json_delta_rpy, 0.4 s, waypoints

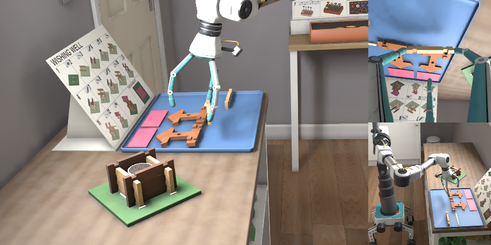R 563 -322 892, 25 4 -97, 33 94 13, 129, tips 0 -75 199, 65 40 199, -53 31 201. Base. Camera 315 948 1383, 20 -90 -38, -98 -18 -10

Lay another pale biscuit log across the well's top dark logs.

{"arm": {"position": {"x": 64.1, "y": 170.5, "z": 24.3}, "rotation": {"roll": -0.2, "pitch": -0.3, "yaw": 16.6}, "grip": 0.65, "thumb": {"thumb_x": 0.0, "thumb_y": 10.3, "thumb_z": 1.0}, "index": {"index_x": -10.1, "index_y": -14.2, "index_z": 1.1}, "middle": {"middle_x": -0.1, "middle_y": 0.1, "middle_z": -0.1}}, "base": {"forward": 0.1, "left": -0.1, "turn_left": 0.0}}
